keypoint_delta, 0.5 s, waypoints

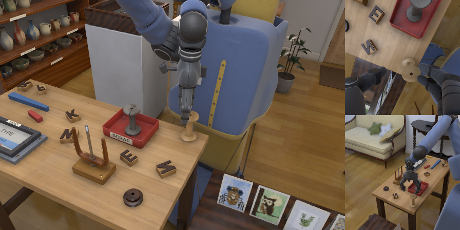R 63 505 705, 0 100 -1, 8 1 100, 74, tips 0 -49 176, 15 47 178, -15 47 178. Base. Camera 646, 3 60 80, 100 -4 0

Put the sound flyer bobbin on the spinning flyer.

R521501524501500497502499506t500500500i500501500m500500500 B500500500
